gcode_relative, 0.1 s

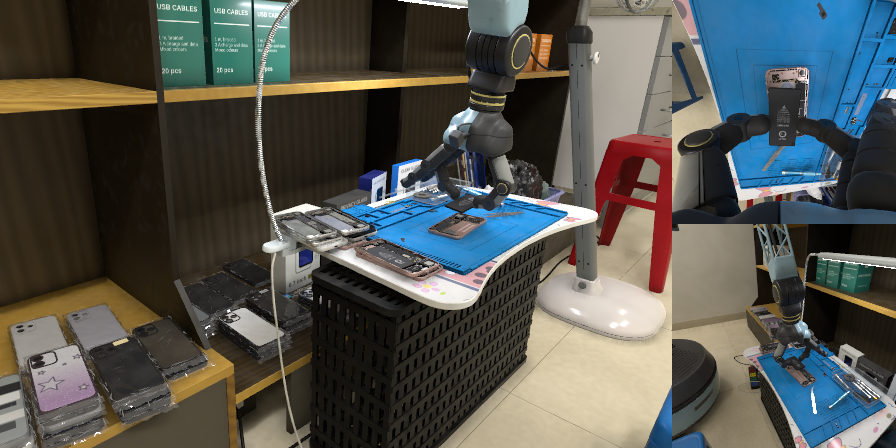R 776 50 63, 11 5 -99, 70 70 11, 30, tips 0 -29 158, 30 118 163, 0 25 160, -30 118 163. Camera -127 329 338, 94 -4 -34, -3 -100 3

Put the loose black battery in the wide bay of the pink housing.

G91 G1 X2.5 Y-1.7 Z-8.2 A0.1 B0.7 C1.3 S28.1
